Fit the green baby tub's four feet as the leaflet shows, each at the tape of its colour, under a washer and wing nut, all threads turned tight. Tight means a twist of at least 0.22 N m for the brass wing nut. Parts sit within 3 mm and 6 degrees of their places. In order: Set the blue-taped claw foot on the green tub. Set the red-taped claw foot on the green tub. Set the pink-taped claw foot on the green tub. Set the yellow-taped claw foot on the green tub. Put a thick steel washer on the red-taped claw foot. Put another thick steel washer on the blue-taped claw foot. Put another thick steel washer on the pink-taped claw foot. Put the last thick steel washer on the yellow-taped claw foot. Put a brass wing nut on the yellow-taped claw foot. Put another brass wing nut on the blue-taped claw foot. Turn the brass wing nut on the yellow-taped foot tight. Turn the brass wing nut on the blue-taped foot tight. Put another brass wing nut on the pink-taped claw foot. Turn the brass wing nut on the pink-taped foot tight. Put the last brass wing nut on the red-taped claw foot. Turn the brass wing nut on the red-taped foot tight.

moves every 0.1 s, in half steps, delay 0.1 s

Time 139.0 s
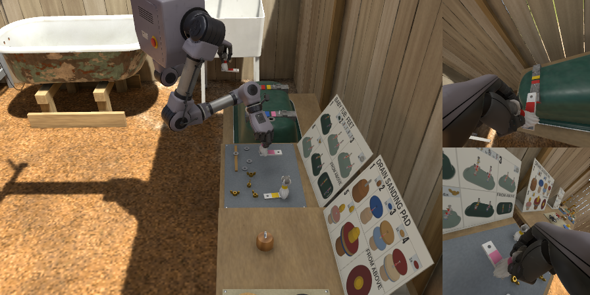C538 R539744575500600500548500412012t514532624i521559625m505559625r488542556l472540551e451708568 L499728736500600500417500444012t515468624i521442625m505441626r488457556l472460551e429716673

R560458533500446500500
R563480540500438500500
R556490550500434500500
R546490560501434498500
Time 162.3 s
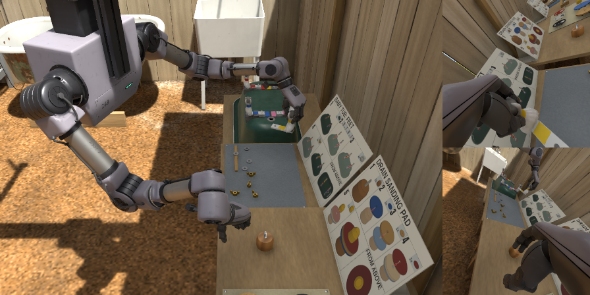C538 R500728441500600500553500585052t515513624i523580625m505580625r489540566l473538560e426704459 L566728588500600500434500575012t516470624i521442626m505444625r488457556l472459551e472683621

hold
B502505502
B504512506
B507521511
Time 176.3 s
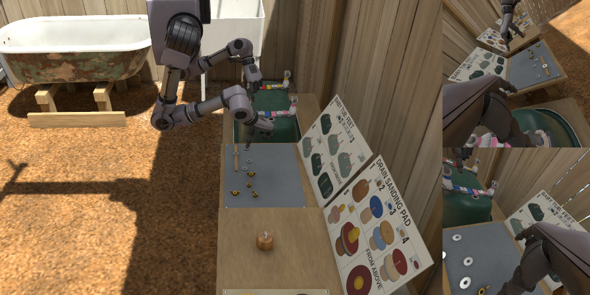C538 R533739568501600500588500548071t515488623i526605625m505544575r489540566l473538560e438712573 L528739664500600500463500593071t515512623i526395625m505457574r489460566l473462559e446713681

B489479472
B482467455
B476458442
B472451433
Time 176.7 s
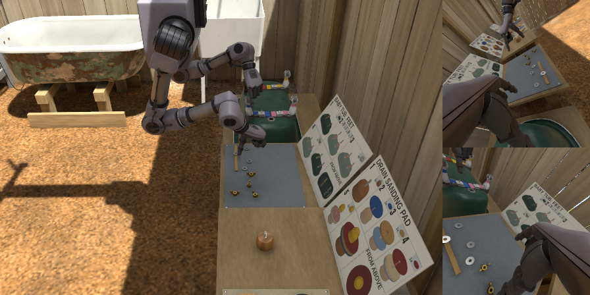C538 R522739551501600500592499540071t516488623i526605625m505544575r489540566l473538560e430712567 L527739648500600501472499596071t515512623i526395625m505457574r489460566l473462559e446713675

B471449430
B471449430
B474455437
B479463447
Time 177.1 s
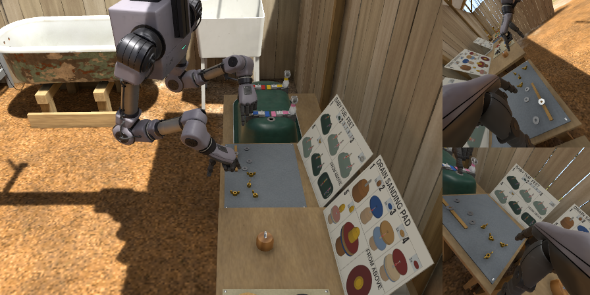C538 R493739518501600500598499520071t516488623i526605625m505544575r489540566l473538560e407712553 L517739612500600501492499600071t515512623i526395625m505457574r489460566l473462559e444713655

B485474462
B492485478
hold
hold
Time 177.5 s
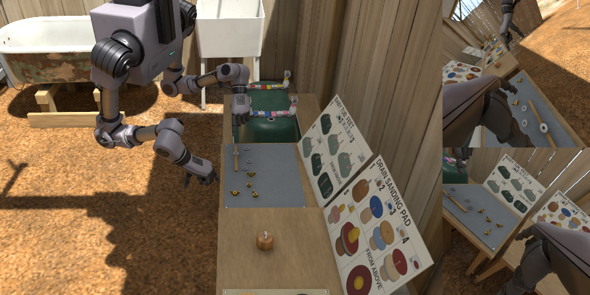C538 R476739505501600500599499511071t516488623i526605625m505544575r489540566l473538560e391711547 L509739596500600501502499600071t515512623i526395625m505457574r489460566l473462559e441713644

hold
hold
hold
hold
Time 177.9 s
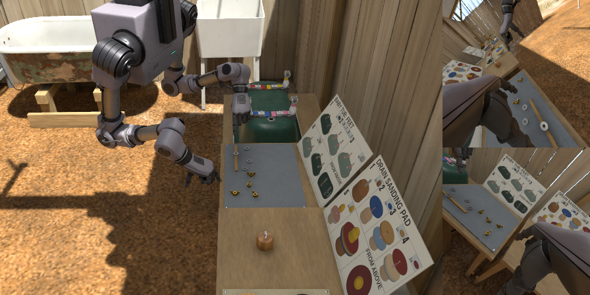C538 R478739506500600500599500511071t516488623i526605625m505544575r489540566l473538560e392712548 L510739597500600500501500600071t515512623i526395625m505457574r489460566l473462559e441713645

hold
hold
L502520499t500494501i499505501
L504542500t500491501i499508501
L504568500t500488501i499511501
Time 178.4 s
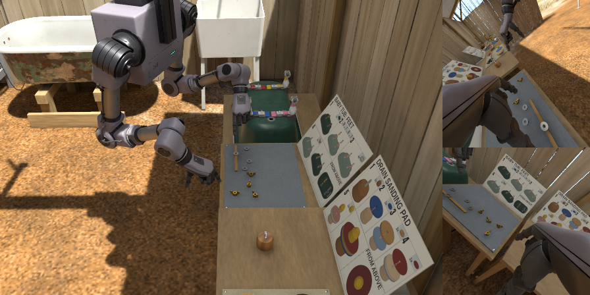C538 R478739506501600500599500511071t516488623i526605625m505544575r489540566l473538560e392712548 L511741597500600500501500600070t515511623i526396625m505457574r489460566l473462559e441713644

L506588499498500501500t500489499i499510500
L506596499t500489495i499510496
L506590499t500489490i499511491
L506570499500502500500t500489486i499510487
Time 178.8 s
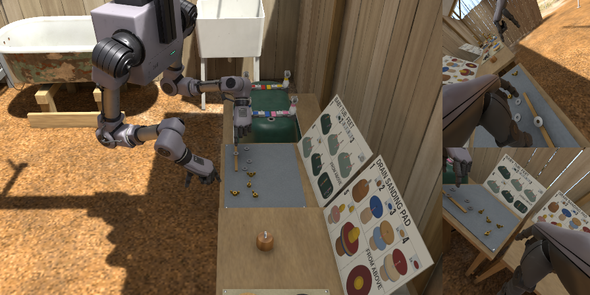C538 R478739506500600500599500511071t516488623i526605625m505544575r489540566l473538560e392712548 L512757597499600500502500600047t515496623i524410625m505457574r489460566l473462559e440713645

L504548498t500490489i499510488
L503522501t500490493i499509492
Lt500498500i500502500
L500500500t501490497i499510496m500500498r500500498l500500498
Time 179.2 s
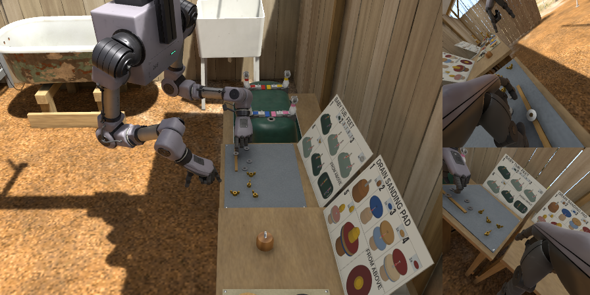C538 R478739506501600500599499511071t516488623i526605625m505544575r489540566l473538560e392712548 L513768597499600500502500600027t515483609i524424611m505457574r489460566l473462559e441713644

Lt500498499i500503499m500499500r500500501l500500501
Lt501491497i500509496m500500499r500500499l500500499
Lt500502500i500498501m500500501r500500501l500500501
L501500502
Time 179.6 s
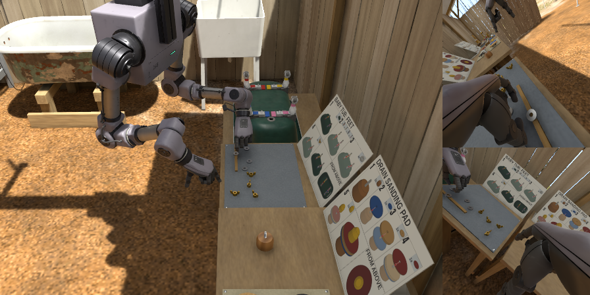C538 R478739506500600500599500511071t516488623i526605625m505544575r489540566l473538560e392712548 L513768597499600500502500600018t516476608i523431609m505456574r489460566l473462559e441713644

hold
hold
hold
hold
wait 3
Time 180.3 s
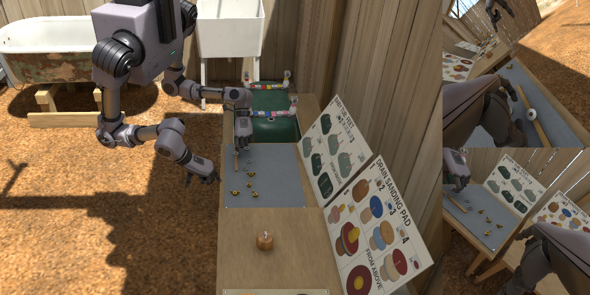C538 R478739506500600500599500511071t516488623i526605625m505544575r489540566l473538560e392712548 L513768597499600500502500600021t516479608i523429610m505457574r489460566l473462559e441713645

hold
L494512501
L487526501
L485540500499500498500
L487546499
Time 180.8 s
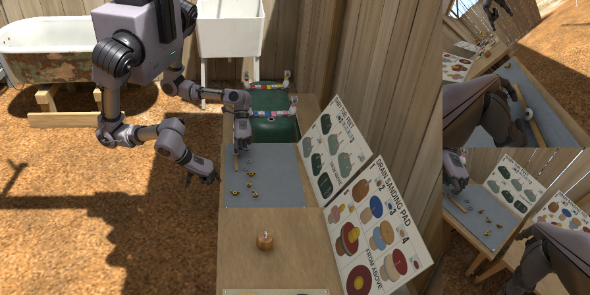C538 R478739506500600500599500511071t516488623i526605625m505544575r489540566l473538560e392712548 L511772597499600500502500600021t516479608i523429610m505457574r489460566l473462559e440713644

L493540499
L497528499
L502512499
hold
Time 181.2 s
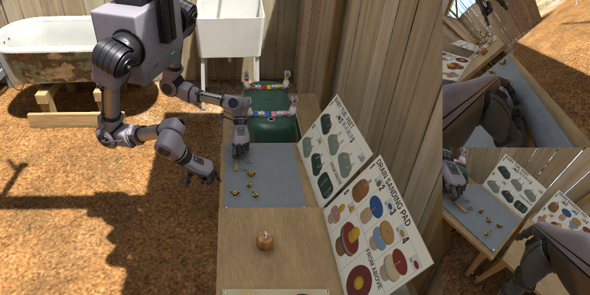C538 R478739506501600500599500511071t516488623i526605625m505544575r489540566l473538560e392712548 L510779597500600499502501600021t516479608i523429610m505457574r489460566l473462559e439713643

L500500500
hold
Lt500499500i500501500
Lt500496500i500504500
Lt500495500i500505500
Li500505500
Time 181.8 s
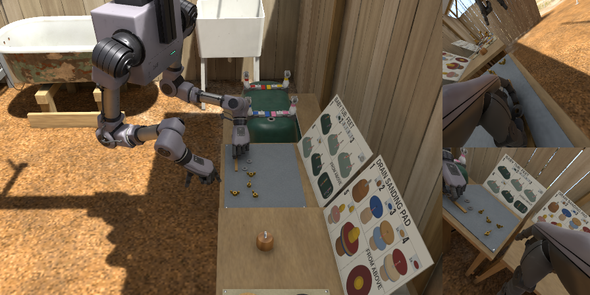C538 R478739506500600500599500511071t516488623i526605625m505544575r489540566l473538560e392712548 L510779597500600499502501600018t516477608i523431610m505457574r489460566l473462559e439713643

Li500505500
Li500505500
Lt500499500i500505500
Lt500498500i500505500
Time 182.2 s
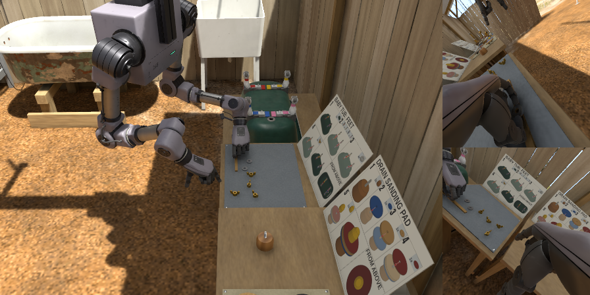C538 R478739506500600500599500511071t516488623i526605625m505544575r489540566l473538560e392712548 L510779597500600499502501600012t516473608i522437610m505457574r489460566l473462559e439713643

Lt500501500i500501500
Lt500498499i500502498m500500499r500500499
Lt500496499i500503498m500500497r500500497l500500497
hold
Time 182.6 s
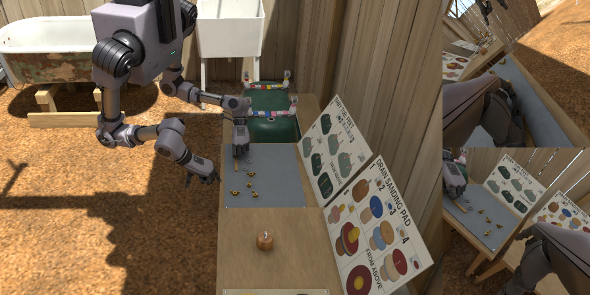C538 R478739506500600500599500511071t516488623i526605625m505544575r489540566l473538560e392712548 L510779597500600499502501600011t516473608i522439609m505457574r489460565l473462559e439713643

Li500504499m500500497r500500497
Lt501496499m500500497r500500497l500500498
Lt501495499i500505498m500500497l500500498
Lm500500497r500500497l500500498
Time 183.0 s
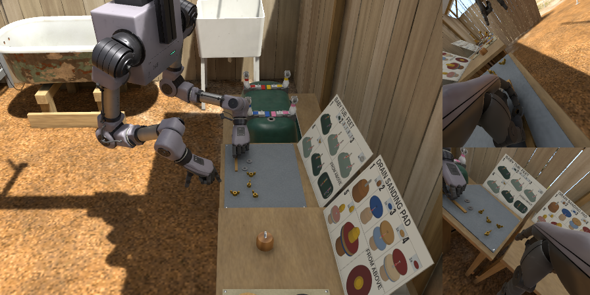C538 R478739506500600500599500511071t516488623i526605625m505544575r489540566l473538560e392712548 L510779597500600499502501600010t515473608i522439610m505456570r489460561l473462556e439713643

L500496500
L500486500m500500497r500499498l500499498
L500468500
L501448502
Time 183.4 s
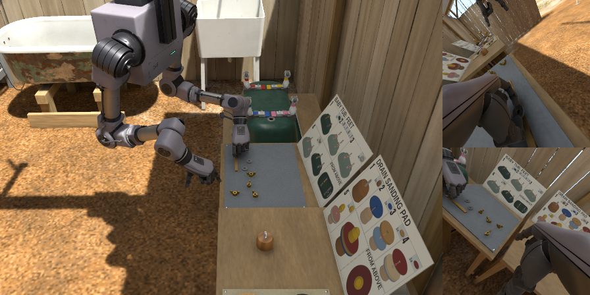C538 R478739506500600500599500511071t516488623i526605625m505544575r489540566l473538560e392712548 L510777597500600499502501600009t516472609i522440609m505456566r488459559l473462553e439713643

L508428508t500495498m500499498r500499499l500499499
L516414517500498500500m500499499
L534418538r500499499
L555442561501496502500i500505498
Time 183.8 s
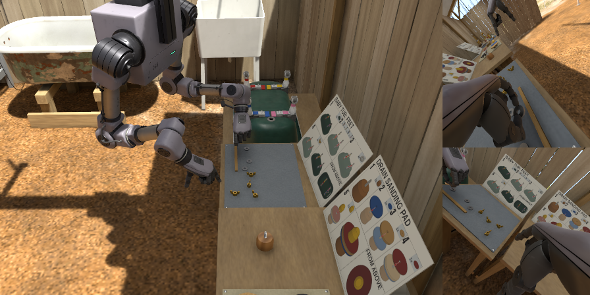C538 R477739506501600500599500511071t516488623i526605625m505544575r489540566l473538560e392712547 L512762599501600499501501600009t515472608i522440609m505456564r488458558l472461552e439712647

L570462576501496502500
L577470582500496500500
L575472583500496500500
L575474583500494500500
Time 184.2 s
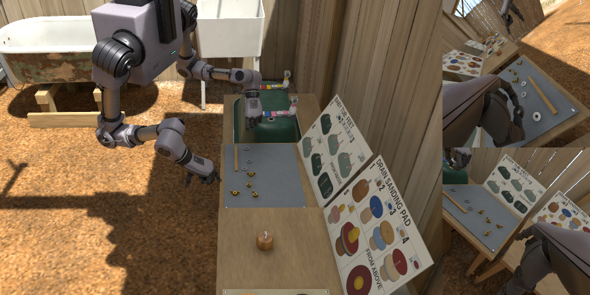C538 R478739506501600500599499511071t516488623i526605625m505544575r489540566l473538560e392712547 L526754614500600500499500600009t515472608i522440610m505455564r488458557l472461552e455705673

L575474583500494500500
L575474583
L574474581499496498500
L575474583499494498500
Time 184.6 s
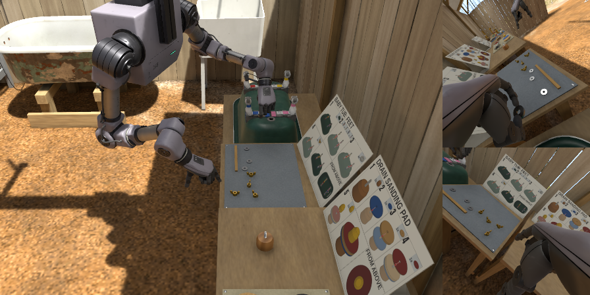C538 R477739506501600500599499511071t516488623i526605625m505544575r489540566l473538560e392712547 L542748632500600500496500600009t515472608i522440610m505455564r488458557l472461552e473688694

L573474582500494500500
L574474581500496500500
L570474576500496500500
L566478572500496500500
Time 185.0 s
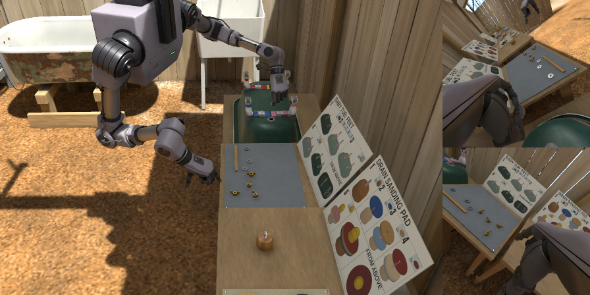C538 R478739506501600500599499511071t516488623i526605625m505544575r489540566l473538560e392711547 L558743649500600500492500600009t515472608i522440610m505455564r488458557l472461552e485673701

L552482558500496500500
L535488539
L518494522
L508498509
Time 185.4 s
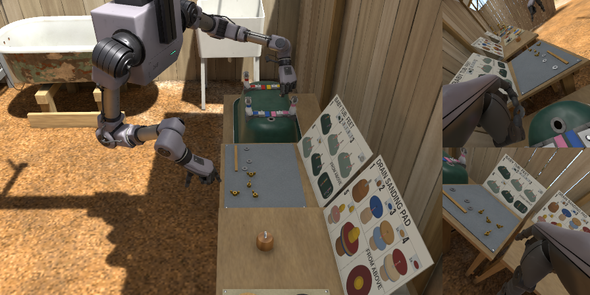C538 R478739506501600500599499511071t516488623i526605625m505544575r489540566l473538560e392711548 L568739659500600499490501599009t515472608i522440610m505455564r488458557l472461552e491671700

hold
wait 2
B500502502
B502509511
B505521527
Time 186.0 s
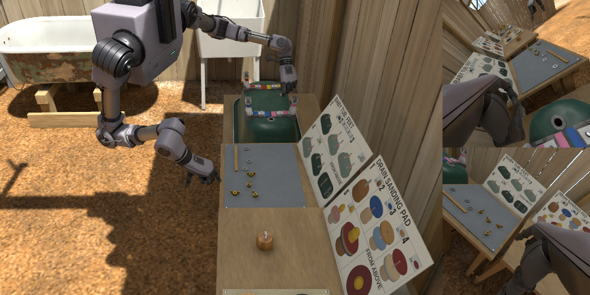C538 R478739506500600500599500511071t516488623i526605625m505544575r489540566l473538560e392712548 L568739660500600500490500599009t515472608i522440610m505455564r488458557l472461552e492671700

B507534544
B508544557
B509552567
B510556572
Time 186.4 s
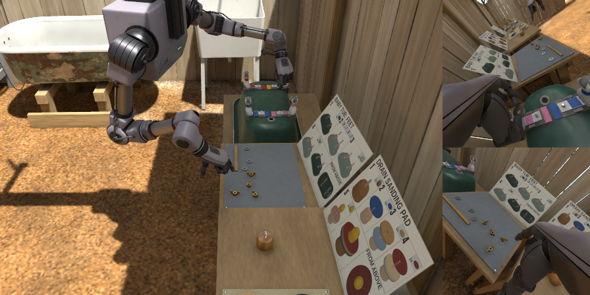C538 R493739523501600500598500522071t516488623i526605625m505544575r489540566l473538560e403712554 L566739685500600500479500598009t515472608i522440610m505455564r488458557l472461552e486671717

B510556572
B508550564
B507542556
B506531541
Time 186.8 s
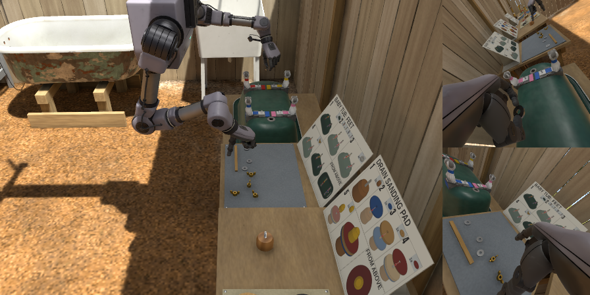C538 R517739558500600500591500541071t516488623i526605625m505544575r489540566l473538560e422712570 L555739732500600500459500591009t515472608i522440610m505455564r488458557l472461552e470671746

B504518525
hold
hold
hold
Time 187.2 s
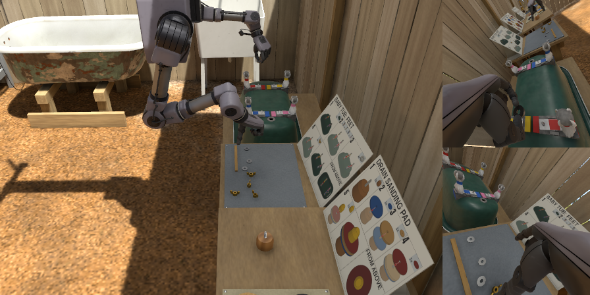C538 R524739573500600500587500549071t516488623i526605625m505544575r489540566l473538560e429712578 L547739750500600500452500588009t515472608i522440610m505455564r488458557l472461552e462671757

hold
hold
hold
hold
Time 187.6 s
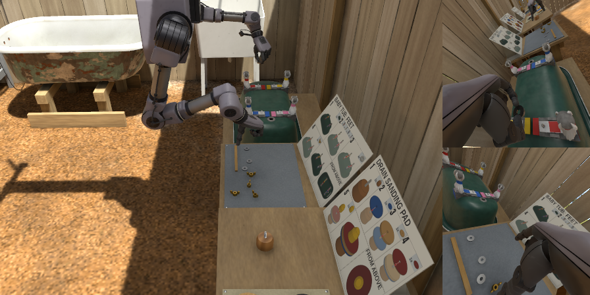C538 R523739572501600500587500549071t516488623i526605625m505544575r489540566l473538560e428712577 L547739749500600500452500588009t515472608i522440610m505455564r488458557l472461552e462671756

R498514500t500505501i500497501
R496532498t499509501i499493501
R494552496t499512501i499490501
R492568496t500511499i499489500
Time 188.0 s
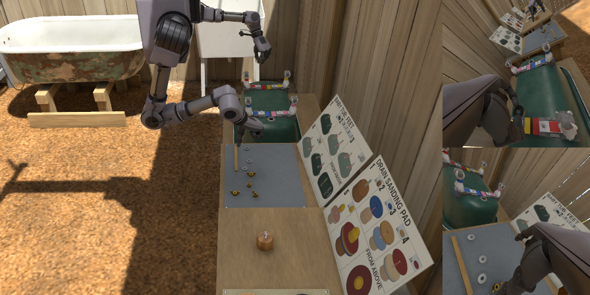C538 R523742572500600500587500549065t515493624i526602626m505544575r489540566l473538560e427711576 L547739749500600500452500588009t515472608i522440610m505455564r488458557l472461552e462671756

R492580496t500511494i499490497
R490588496t500511489i499490493
R490584494t500511486i499490489
R492572496t500510489i499490487
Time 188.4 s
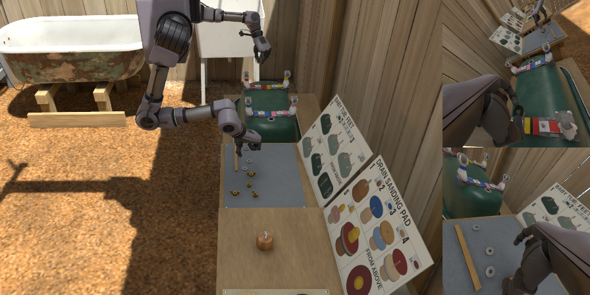C538 R522758571500600500587500549042t515508619i524587623m505544575r489540566l473538560e423710573 L547739749500600500452500588009t515472608i522440610m505455564r488458557l472461552e462671756

R494552498t500510494i499490490 Lt502495498i500504499
R496534498t500504498i499494495
R498516498t500503500
Rt500501500
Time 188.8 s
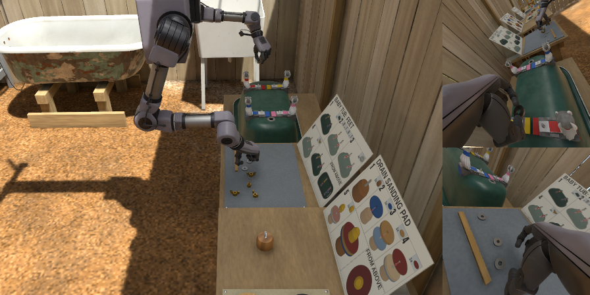C538 R520770570500600500587500549024t515520609i523575610m505544575r489540566l473538560e422710571 L547739749500600500452500588009t516472608i522440610m505455564r488458557l472461552e462671756

R500500500t501504499i500497499m500500498r500500499l500500499
Rt500501500i500499500m500500499r500500501l500499500
Ri500499500r500500501
Ri500499500m500500501r500500501
Rt500501500i500498500
Rt500504499i499496499m500500497r500500497l500500498
Rt500500499i500500501m500500501r500501500l500501500
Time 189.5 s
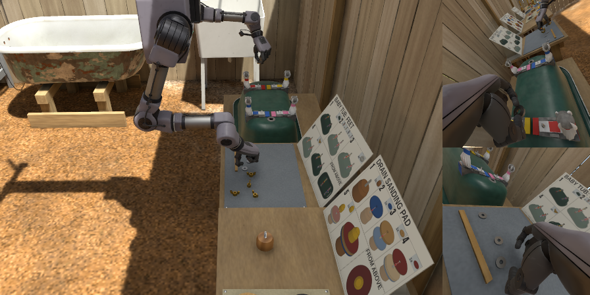C538 R520770570501600500587500549021t515521609i523572609m505543574r489540566l473537560e422709571 L547739749500600500452500588009t516471608i522439611m505455564r488458557l472461552e462671756

Rt500499500i500501500m500500501
Rm500500502r500500501 Lt500496498i499505497
hold
hold
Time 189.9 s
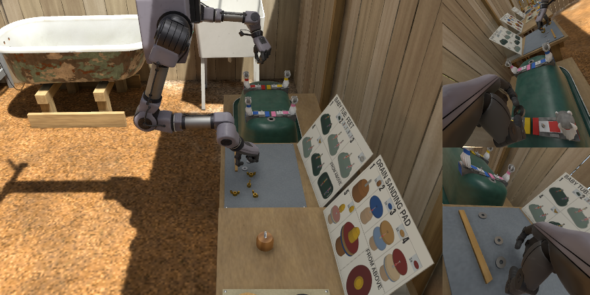C538 R520770570501600500587500549021t515522608i523571609m505543574r489540566l473538560e422709571 L547739749500600500452500588009t516472608i522440611m505455564r488458557l472461552e462671756

hold
L500500498
hold
hold
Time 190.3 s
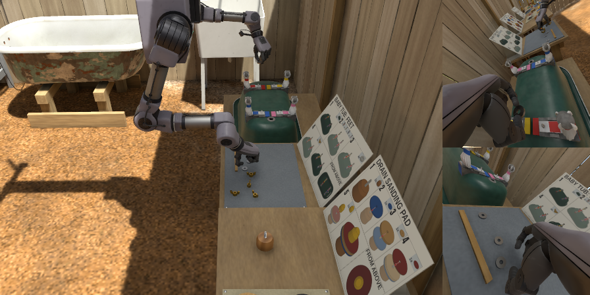C538 R520770570501600500587500549021t515521609i523572609m505543574r489540566l473538560e422709571 L547739749500600500452500588009t516472608i522440610m505455564r488458557l472461552e462671756

hold
R496514506
R494530510
R492542512
R496546510
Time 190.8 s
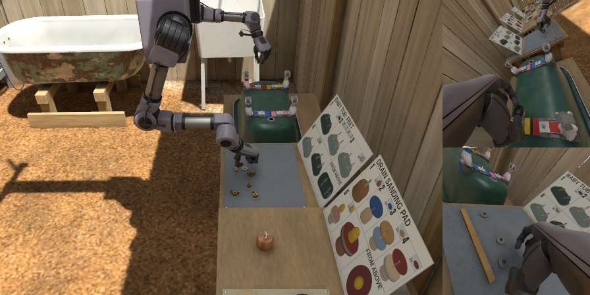C538 R519773571500600500587500549021t515521609i523572609m505543574r489540566l473538560e422709572 L547739749500600500452500588009t516472608i522440610m505455564r488458557l472461552e462671756

R498540506
R498528502
R498514498
hold
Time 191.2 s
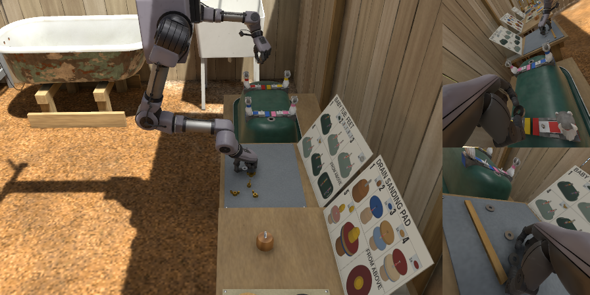C538 R519781573501600500587500549021t515522608i523572609m505543574r489540566l473538560e423710573 L547739749500600500452500588009t516472608i522440610m505455564r488458557l472461552e462671756

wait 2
Rt500503500i500497500
Rt500505500i499496500
hold
R500502502i499496501
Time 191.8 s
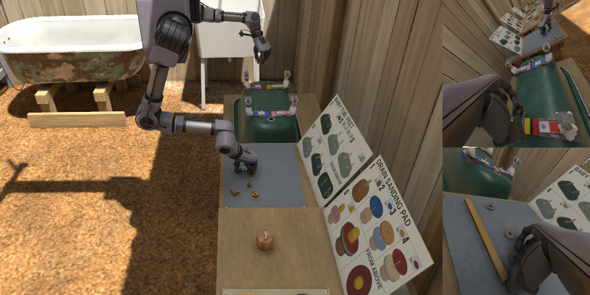C538 R519782572501600500587500549018t515524608i523569609m505543574r489540566l473538560e423710573 L547739749500600500452500588009t516472608i522440610m505455564r488458557l472461552e462671756

Ri499496501
Ri499496501
Rt500501500i499495500
Rt500503500i499495500
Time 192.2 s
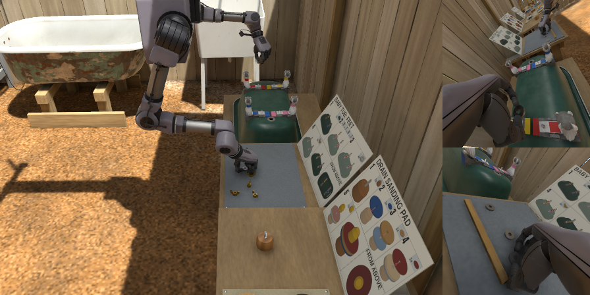C538 R519782573501600500587499549012t515527608i522565609m505543574r489540566l473538560e423710573 L548739749500600500452500588009t516472608i522440610m505455564r488458557l472461552e462671756

Rt500501500i500498500
Ri500499499m500500499l500500499
Rt501503499i500497498m500500497r500500497l500500497
hold
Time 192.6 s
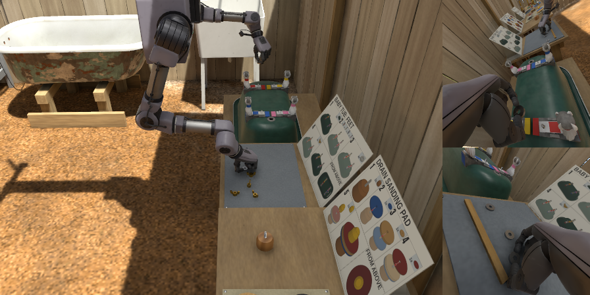C538 R519782573501600500587499549010t515527608i522562609m505544574r489540566l473538559e423710573 L547739749500600500452500588009t516472608i522440610m505455564r488458557l472461552e462671756

Rt501504499i500496499m500500497r500500497
Rm500500497r500500497l500500498
Rm500500497l500500498
Rm500500497r500500497l500500498
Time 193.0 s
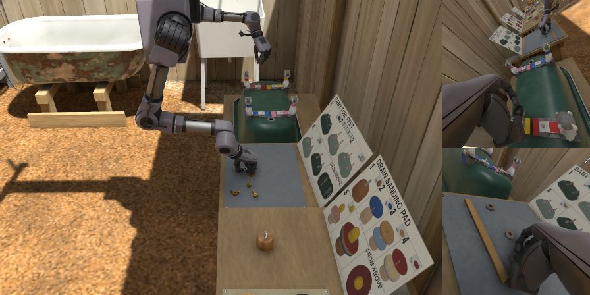C538 R519782573501600500587500549010t515528608i522562609m505544570r489540562l473538556e423710573 L547739749500600500452500588009t516472608i522440610m505455564r488458557l472461552e462671756

Rm500500497r500501497l500500498
R500496500
R500488500m500500497l500501498
R500470500t500504499i499495498m500501498r500501499
